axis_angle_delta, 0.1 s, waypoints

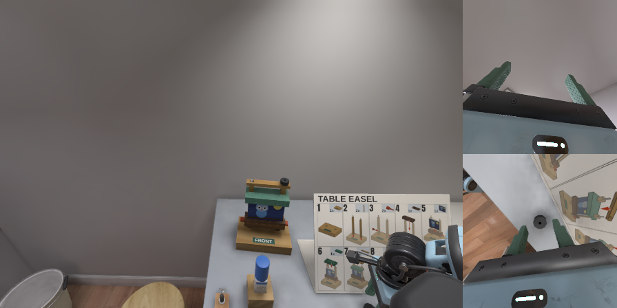R 219 -509 47, 0 1 -100, 73 -68 0, 50. L 579 284 776, 93 -37 -4, 26 70 -66, 110. Base. Camera 119 -37 655, 81 -36 -46, -41 -91 0

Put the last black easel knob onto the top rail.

right position: 0.0 -0.2 -2.9; rotation: -0.01 0.38 -0.93 0.1
left position: 0.1 0.0 0.0; rotation: 0.79 -0.26 0.55 0.4
base: 0.0 0.0 0.0
